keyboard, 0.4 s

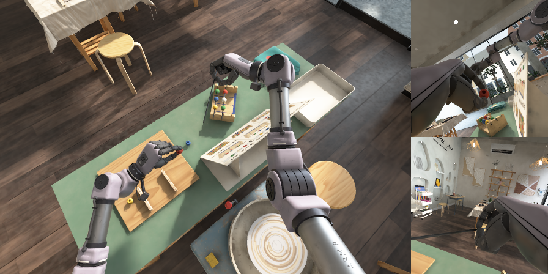R 28 533 478, -67 75 2, -52 -48 71, 0, tips 14 39 108, 21 50 109, 5 44 69, -11 40 61, -27 39 55. L -101 655 260, 77 42 49, -25 89 -38, 8, tips 15 -28 124, 22 -59 126, 5 -44 65, -12 -42 58, -28 -40 53. Base. Head 0 65. Camera 857, 0 90 43, 100 0 0

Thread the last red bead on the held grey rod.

L> d38 r65 w7 i13 q7 l6 x8
